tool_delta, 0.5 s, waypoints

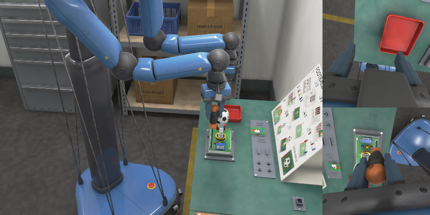R 168 838 1074, -1 100 0, -99 -1 -14, 33. L 268 931 1393, 0 100 0, -14 0 -99, 82. Base. Camera 1045, -2 60 80, 100 3 0

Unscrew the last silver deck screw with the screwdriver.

R499500503500500427467 L501500500 B500500500
